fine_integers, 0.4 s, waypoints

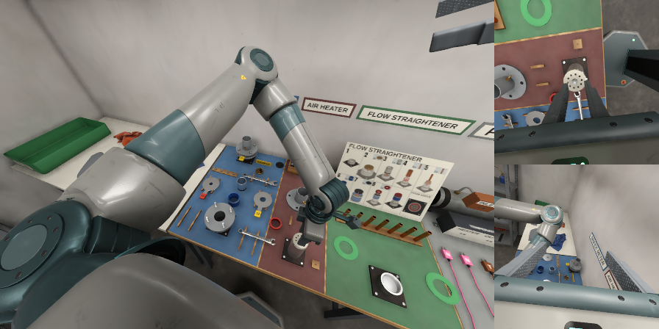R 596 -45 738, 11 92 -37, 97 -2 23, 128. L 418 -4 177, 0 0 -100, -98 -22 0, 34. Base. Camera 127 41 767, 59 37 -71, 53 -85 0
59556,-4543,73754,-14329,-16323,-12191,12800,41755,-445,17674,24500,-19645,59,3407,0,0,0

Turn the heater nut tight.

59438,-4531,73796,-14332,-16349,-12195,12800,35863,3778,22497,24514,-19631,30,3407,13,69,0
